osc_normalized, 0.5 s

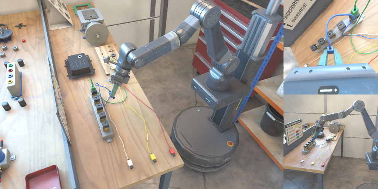R 755 -43 163, 45 5 -89, -55 -77 -32, 19. Base. Camera 993 684 932, -33 -61 -72, -88 47 1

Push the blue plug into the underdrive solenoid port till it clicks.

[0.165, -0.300, -0.032, -0.375, -0.245, 0.355, 1.00, 0.000, 0.000, 0.000]
